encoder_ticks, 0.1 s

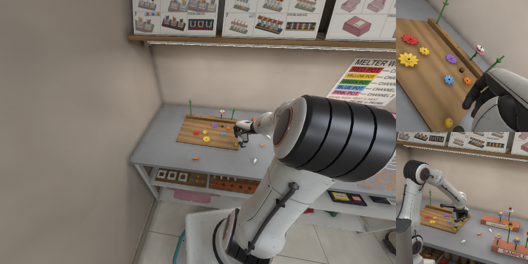R joints 30 6 126 45 29 -85, 547 -174 50, 0 0 -100, 100 7 0, 22, tips 24 36 155, 24 97 157, 9 62 106, -14 57 94, -30 56 84. Torso joints 419. Base. Camera 22 146 689, 70 -8 -71, -12 -99 0
2390,2121,3477,2562,2380,1077,22,24,36,155,24,97,157,9,62,106,-14,57,94,-30,56,84,419,0,0,2048

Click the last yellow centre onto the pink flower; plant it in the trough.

2389,2121,3480,2567,2377,1074,22,24,37,155,24,96,157,9,62,105,-14,57,94,-30,56,84,419,0,0,2048
